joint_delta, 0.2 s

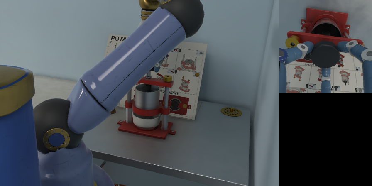R joints -113 -51 -87 87 -52 95 -34, 504 -131 231, 0 -1 -100, 56 83 -1, 46, tips 0 -32 147, 27 16 147, -26 16 146. Torso joints 542. Base. Camera -443 -235 510, 92 13 -37, 15 -99 3

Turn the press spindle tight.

R500549446497554464758484t500516495i483489493m514489493 B500500500
